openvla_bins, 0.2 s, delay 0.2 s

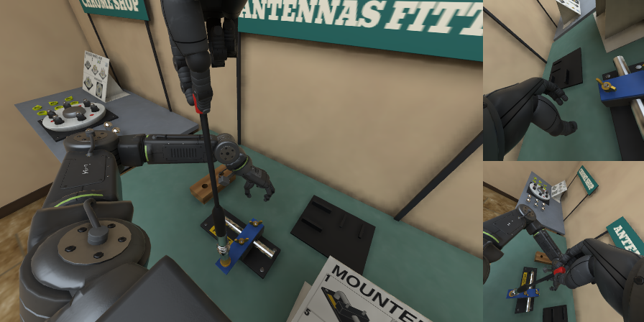R -41 -64 187, 0 75 67, -37 -62 69, 6, tips 12 30 104, 20 48 105, 5 48 104, -9 36 47, -18 36 43. L 52 113 600, 0 74 67, -99 -9 10, 40, tips 12 -13 104, 20 -65 105, 5 -66 105, -8 -34 55, -18 -33 50. Base. Head 38 42. Camera 602, 0 -74 -67

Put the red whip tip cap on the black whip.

128 129 128 128 128 128 0 128 128 128 128 128 128 128 128 128 128 128 128 128 128 128 128 128 128 128 128 128 127 128 128 128 128 128 128 128 128 128 128 128 128 128 128 128 128 128 128 128 128
